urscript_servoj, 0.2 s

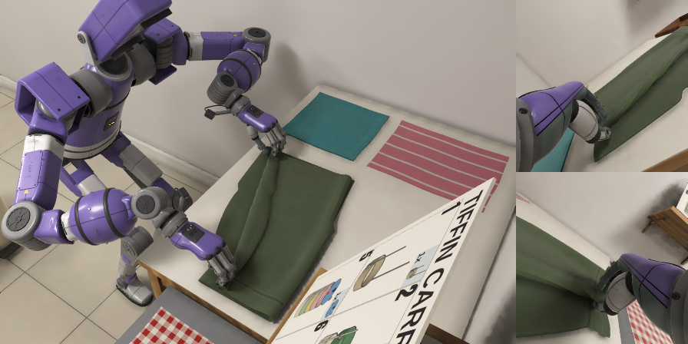R joints 90 55 -49 105 31 -59 48, 672 -258 852, 41 0 -91, 91 0 41, 20, tips 14 29 125, 21 63 125, 4 64 126, -13 64 122. L joints 111 56 -80 137 23 -83 81, 536 141 852, 38 0 -93, -93 0 -38, 20, tips 15 -29 124, 21 -64 125, 4 -64 125, -12 -64 122. Torso joints 257. Base. Camera 1114 -729 1744, -43 60 -68, 83 56 -3
servoj([1.5768, 0.9569, -0.8494, 1.8360, 0.5366, -1.0262, 0.8365]) # right
rq_move(203) # right
set_thumb([0.014, 0.029, 0.125]) # right
set_index([0.021, 0.063, 0.125]) # right
set_middle([0.004, 0.064, 0.126]) # right
set_ring([-0.013, 0.064, 0.122]) # right
servoj([1.9346, 0.9791, -1.3943, 2.3958, 0.4087, -1.4564, 1.4173]) # left
rq_move(203) # left
set_thumb([0.015, -0.029, 0.124]) # left
set_index([0.021, -0.064, 0.125]) # left
set_middle([0.004, -0.064, 0.125]) # left
set_ring([-0.012, -0.064, 0.122]) # left
set_torso([0.257])
set_base([0.000, 0.000, 0.0000])

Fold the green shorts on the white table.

servoj([1.6076, 0.9550, -0.8546, 1.8303, 0.6082, -1.0810, 0.8016]) # right
rq_move(199) # right
set_thumb([0.015, 0.030, 0.125]) # right
set_index([0.021, 0.065, 0.125]) # right
set_middle([0.004, 0.065, 0.125]) # right
set_ring([-0.013, 0.066, 0.122]) # right
servoj([1.9761, 0.9745, -1.3974, 2.3867, 0.5067, -1.4679, 1.4053]) # left
rq_move(199) # left
set_thumb([0.014, -0.029, 0.125]) # left
set_middle([0.004, -0.065, 0.125]) # left
set_ring([-0.012, -0.066, 0.122]) # left
